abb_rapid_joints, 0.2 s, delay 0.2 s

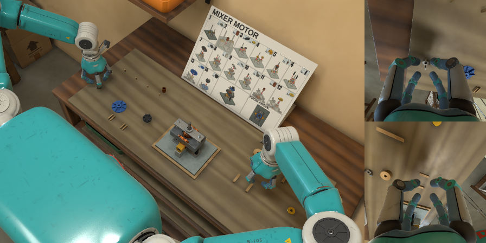R joints 109 73 -111 110 108 -67 -108, 436 -308 121, 0 0 -100, -92 39 0, 32, tips 0 -22 124, 22 0 123, 0 23 123, -23 0 123. L joints 89 84 -99 117 -86 66 17, 401 363 57, 1 0 -100, 85 -52 1, 31, tips 0 22 123, 22 0 123, 0 -22 123, -22 0 123. Torso joints 438. Base. Camera -55 -352 1034, 45 31 -84, 64 -77 6
T_ROB_R: MoveAbsJ [108.8,73.5,-111.2,110.3,107.8,-67.1,-108.1], vmax, fine, tool0;
T_ROB_R: g_MoveTo 32.0;
T_ROB_R: Set_thumb [0.0,-22.5,123.6];
T_ROB_R: Set_index [22.3,0.0,122.7];
T_ROB_R: Set_middle [0.0,22.9,122.9];
T_ROB_R: Set_ring [-22.7,0.0,122.8];
T_ROB_L: MoveAbsJ [88.6,83.7,-99.5,116.9,-85.5,66.0,17.1], vmax, fine, tool0;
T_ROB_L: g_MoveTo 31.0;
T_ROB_L: Set_thumb [0.0,22.4,122.6];
T_ROB_L: Set_index [22.1,0.0,122.8];
T_ROB_L: Set_middle [0.0,-22.0,122.9];
T_ROB_L: Set_ring [-21.9,0.0,122.8];
Set_torso [438.3];
Set_base [0.0,0.0,0.0];

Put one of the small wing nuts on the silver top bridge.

T_ROB_R: g_MoveTo 32.2;
T_ROB_R: Set_thumb [0.0,-22.6,123.6];
T_ROB_R: Set_index [22.2,0.0,122.7];
T_ROB_R: Set_middle [0.0,23.0,122.8];
T_ROB_R: Set_ring [-22.8,0.0,122.8];
T_ROB_L: MoveAbsJ [85.9,82.5,-100.3,117.2,-88.4,63.5,14.9], vmax, fine, tool0;
T_ROB_L: g_MoveTo 31.7;
T_ROB_L: Set_thumb [0.0,22.1,122.6];
T_ROB_L: Set_index [22.9,0.0,123.0];
T_ROB_L: Set_middle [0.0,-23.1,123.2];
T_ROB_L: Set_ring [-22.7,0.0,123.1];
